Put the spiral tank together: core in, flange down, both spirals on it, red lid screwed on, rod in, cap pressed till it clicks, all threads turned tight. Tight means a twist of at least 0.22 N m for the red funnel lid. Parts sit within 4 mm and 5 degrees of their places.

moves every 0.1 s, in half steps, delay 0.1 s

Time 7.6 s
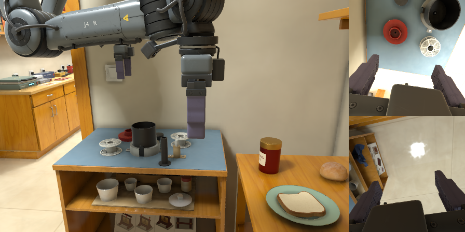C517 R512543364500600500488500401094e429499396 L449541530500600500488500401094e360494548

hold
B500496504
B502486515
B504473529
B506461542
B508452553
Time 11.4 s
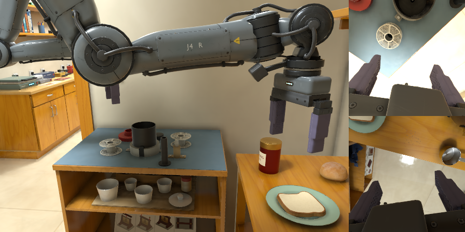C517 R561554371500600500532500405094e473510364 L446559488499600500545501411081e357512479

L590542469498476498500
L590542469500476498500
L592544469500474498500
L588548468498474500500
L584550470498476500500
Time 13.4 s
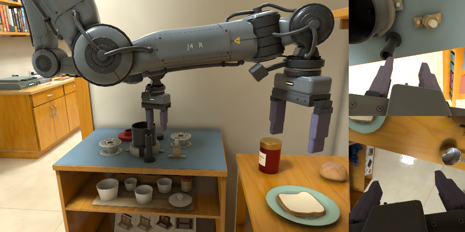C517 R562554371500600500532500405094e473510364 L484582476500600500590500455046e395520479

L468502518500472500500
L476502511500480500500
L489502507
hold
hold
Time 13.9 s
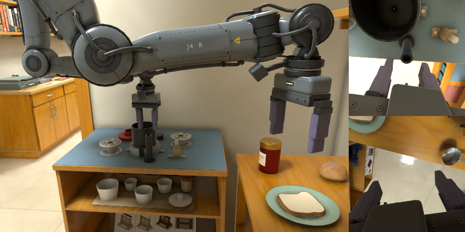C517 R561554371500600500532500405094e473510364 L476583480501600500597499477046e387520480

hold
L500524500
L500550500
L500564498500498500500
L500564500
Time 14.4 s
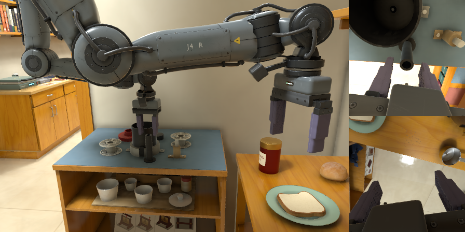C517 R561554371500600500532500405094e473510364 L476590480500600500597500477046e388520477

L500552500
L500534500
L500516500
hold
hold
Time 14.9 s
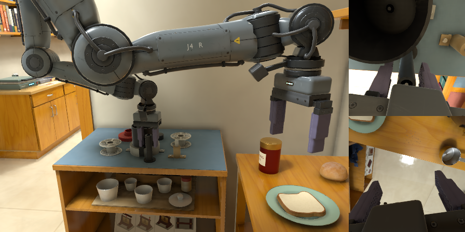C517 R561554371500600500532500405094e473510364 L476601480500600500597500478046e391520473

L500500500500500500467
hold
hold
hold
hold
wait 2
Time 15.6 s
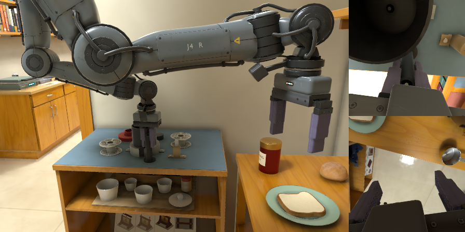C517 R561554371500600500532500405094e473510364 L476601480500600500597500478022e391520473

hold
L502476500500506500500
L502450502500512500500
L498428504500518500500
L498414502500522502500
L498406504500524502500
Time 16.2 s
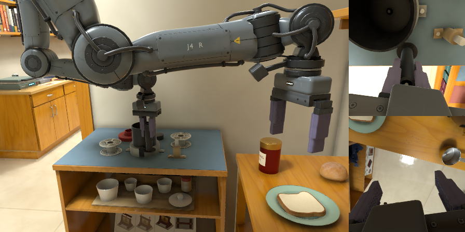C517 R561554371500600500532500405094e473510364 L476588481501600500595499467022e388520477

L499402508500524500500
L497402512500524500500
L494404515500524502500
L493406523500524502500
L492412531500522502500
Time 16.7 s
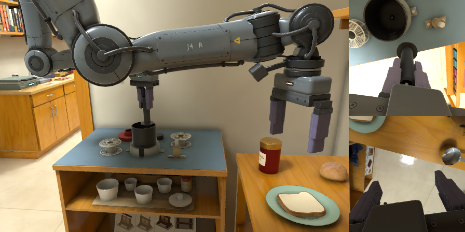C517 R561554371500600500532500405094e473510364 L475561484500600500584500446022e386519487

L487436541500520502500
L484466548500518500500
L484510550500518500500
L484546548500518500500
L487570541500520500500
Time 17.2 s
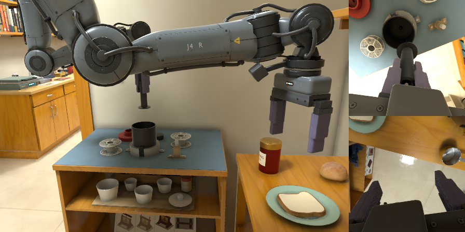C517 R561554371500600500532500405094e473510364 L472553496500600499573500432022e385519488

L490578533502520500500
L493566521502518500500
L494546513502512500500
L497522506
L500506502500502498500
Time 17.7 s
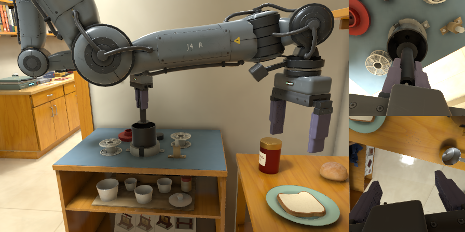C517 R561554371500600500532500405094e473510364 L469569503499600500562501421022e382519481

hold
hold
L500524498
L500550498
L500568498
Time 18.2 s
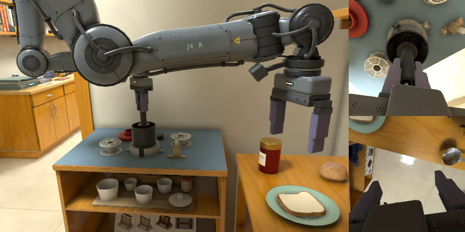C517 R561554371500600500532500405094e473510364 L469573502500600500561500421022e382519480

L500576502
L500578500
L500574500500500500500
L500558500
L500540500
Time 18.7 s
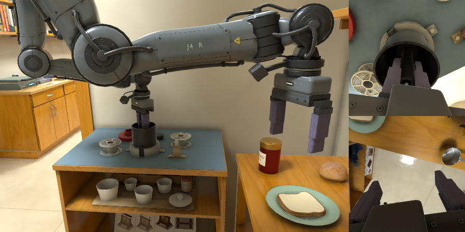C517 R561554371500600500532500405094e473510364 L469594502500600500561500421022e385519476

L500528500
L500520500
hold
L500502500
hold
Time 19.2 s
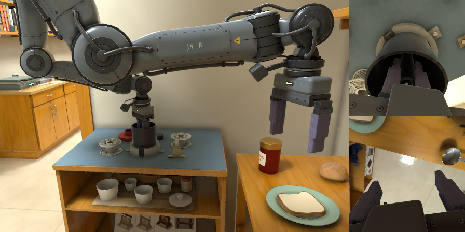C517 R561554371500600500532500405094e473510364 L469600502500600500561500421022e387520475

hold
L500500500500500500515
hold
hold
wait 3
L500474500
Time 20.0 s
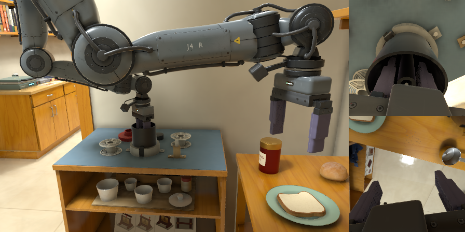C517 R561554371500600500532500405094e473510364 L469600502500600500561500421037e387520475

L500450500
L500440500
L496440500500500500540
L480452502500498500540
L456470501500498500540
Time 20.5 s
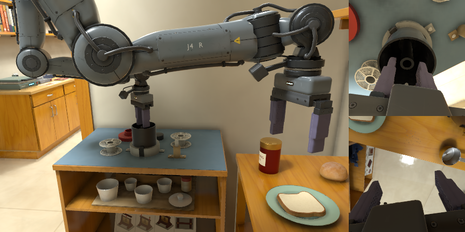C517 R562554371500600500532500405094e473510364 L469586502501600500561500421037e383519476

L428484499500500502540
L407494499500500502540
L400510498500500500540
L402526498500500500540
L415546500500500500540
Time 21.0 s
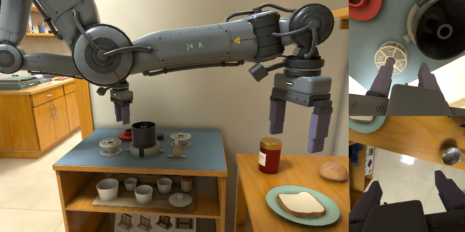C517 R561554371500600500532500405094e473510364 L446584502500600500562500421052e366515469

L436562500500498500535
L462560499
L484546500
L498524502
L500508500
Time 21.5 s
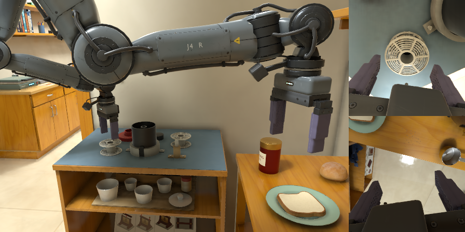C517 R562554371500600500532500405094e473510364 L434598502500600500563500422094e362511458

hold
hold
hold
hold
L500518500
L502536498
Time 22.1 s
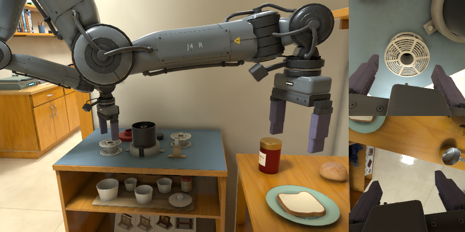C517 R561554371500600500532500405094e473510364 L434599502500600500563500422094e362511458

L502536498
L500526500
hold
L500504500
hold
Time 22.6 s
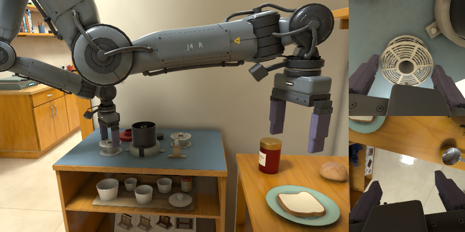C517 R561554371500600500532500405094e473510364 L434606502500600500563500422094e365512459

L500500500500500500484
hold
hold
hold
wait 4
L500478500500498500500
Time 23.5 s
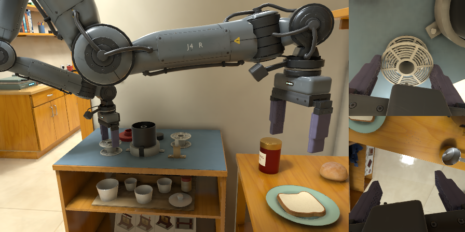C517 R561554371500600500532500405094e473510364 L434606502500600500563500422086e365512459

L502454500500494500500
L504432500500490500500
L508416501500488500500
L516408500500488500500
L526410501500488500500
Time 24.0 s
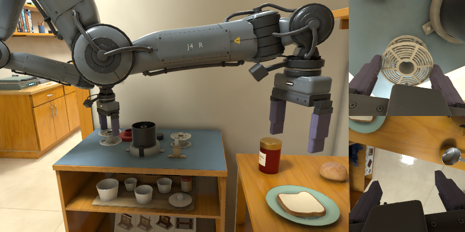C517 R562554371500600500532500405094e473510364 L435592502500600500568500426086e360511459

L544420501500486502500
L562434501500486502500
L580458502498488500500
L591484501498488500500
L593504499500488500500
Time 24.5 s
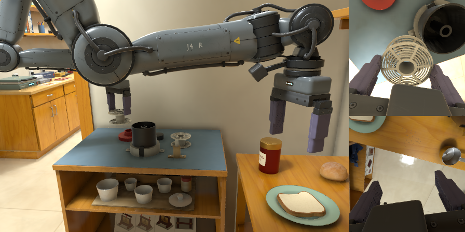C517 R561554371500600500532500405094e473510364 L449572503500600500576500435086e364515474

L586514502500488500500
L566514500500490498500
L544508499500494498500
L520504500
hold
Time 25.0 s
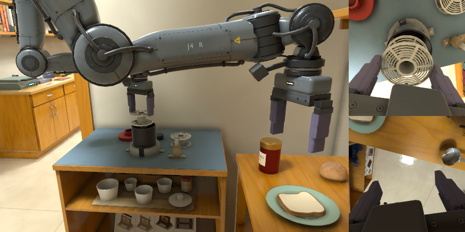C517 R562554371500600500532500405094e473510364 L469575502500600500582500443086e382519481

hold
hold
hold
L500504500
L500508502
L500510502
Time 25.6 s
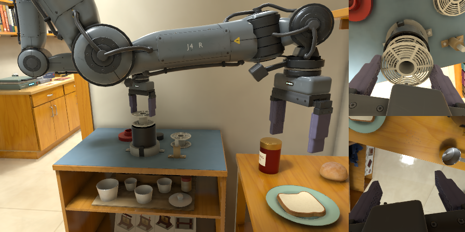C517 R561554371500600500532500405094e473510364 L470576502500600500582500443086e383519481

L500510500
L500510500
L500510502
L500510502
L500510500
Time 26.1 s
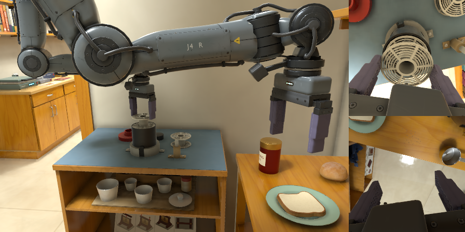C517 R561554371500600500532500405094e473510364 L470579503500600500582500443086e383519480

L500510498
L500508500
L500508500
L500510500
L500510500
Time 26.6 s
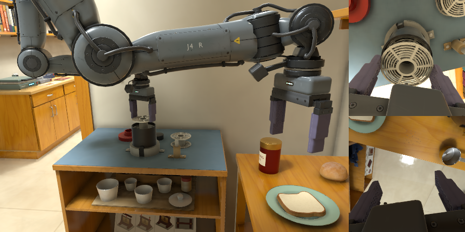C517 R561554371500600500532500405094e473510364 L469581503500600500582500443086e383519479

L500510500
L500510500
L500510500
L500510500
L500508500
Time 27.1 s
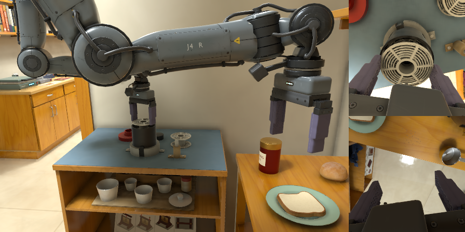C517 R561554371500600500532500405094e473510364 L469584502500600500582500443086e384519477

L500508500
L500508500
L500506500
hold
hold
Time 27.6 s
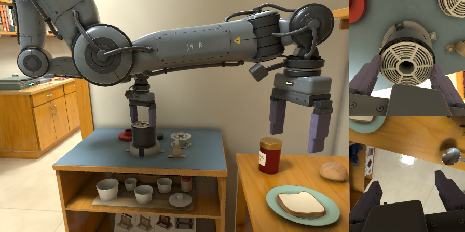C517 R561554371500600500532500405094e473510364 L469586502500600500582500443086e384519477

hold
L500500500500498500510
hold
L500500500500500500500
hold
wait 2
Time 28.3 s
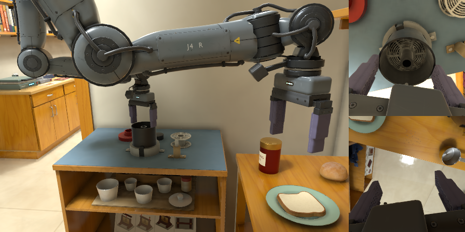C517 R561554371500600500532500405094e473510364 L469586502500600500582500443094e384519477

hold
hold
L513490506
L529480512
L552480522
L569488528
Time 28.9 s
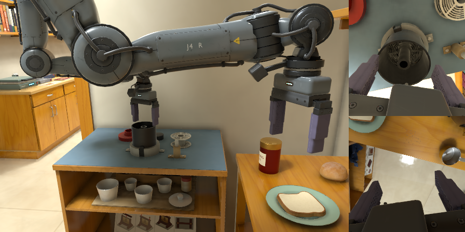C517 R561554371500600500532500405094e473510364 L473584504500600500582500443094e387520478

L583496534
L587506535
L585520534
L579534534
L567548528
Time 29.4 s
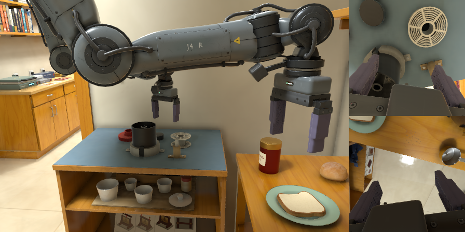C517 R562554371500600500532500405094e473510364 L494585512500600500582500443094e410518484

L554556521
L535550514
L519536508
L508520503
L502508500
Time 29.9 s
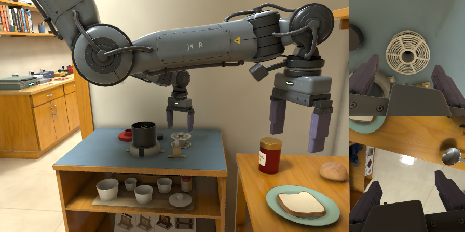C517 R562554371500600500532500405094e473510364 L507598518499600500582500443094e429512487

hold
hold
L500518500
L500536500
L500534500
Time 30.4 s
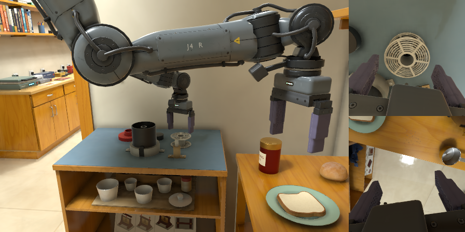C517 R561554371500600500532500405094e473510364 L507600518500600500582500443094e430511488

L502526500
L500514500
L500504500
hold
L500500500500500500484
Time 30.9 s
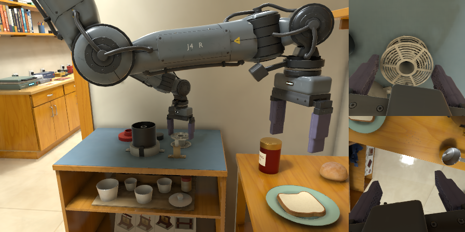C517 R561554371500600500532500405094e473510364 L508606518500600500582500443094e433509489

hold
hold
hold
hold
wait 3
L500476500500496500500
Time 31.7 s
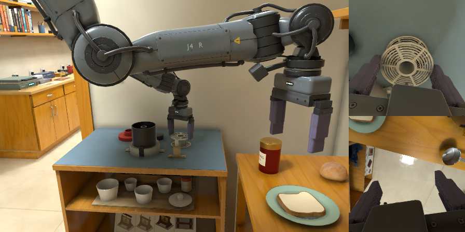C517 R561554371500600500532500405094e473510364 L508606518500600500582500443089e433509489

L498450500500490500500
L494428497500482500500
L487414494500478500500
L475408491500478502500
L461412485500478502500
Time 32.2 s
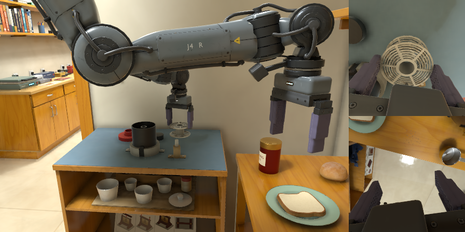C517 R562554371500600500532500405094e473510364 L506591517501600500589499454089e425513485

L446426477500476502500
L429442469500476502500
L417464466500476502500
L410482465500476500500
L410500465498478500500
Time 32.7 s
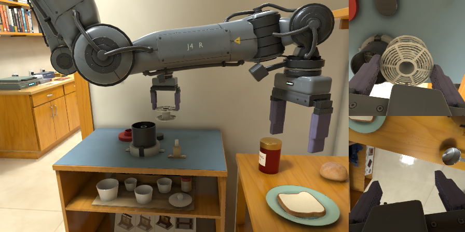C517 R562554371500600500532500405094e473510364 L490573511500600501597500474089e405519487

L415512466498480502500
L437514472500484502500
L458512483500488500500
L479508491500494500500
hold
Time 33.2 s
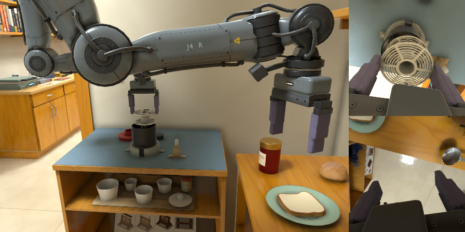C517 R561554371500600500532500405094e473510364 L471575503500600500600500491089e385519485

hold
hold
hold
L500504502
L500510502
L498512500
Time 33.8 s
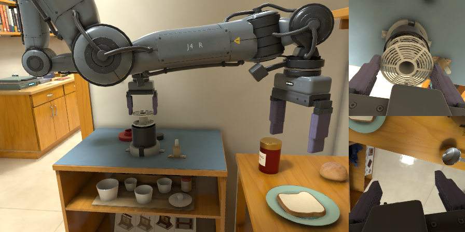C517 R561554371500600500532500405094e473510364 L470575503500600500600500492089e385519484

L498510500
L500510502
L500512500
L500512500
L500510500
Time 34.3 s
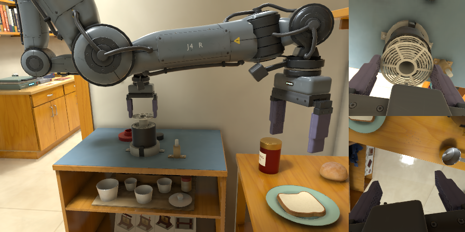C517 R562554371500600500532500405094e473510364 L470579503500600500600500492089e385520482

L500510500
L500510500
L500510500
L500512500
L500512500
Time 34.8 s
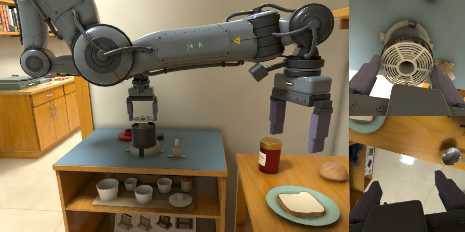C517 R561554371500600500532500405094e473510364 L469582503500600500600500492089e386520479

L500510500
L500510500
L500510500
L500510500
L500510500
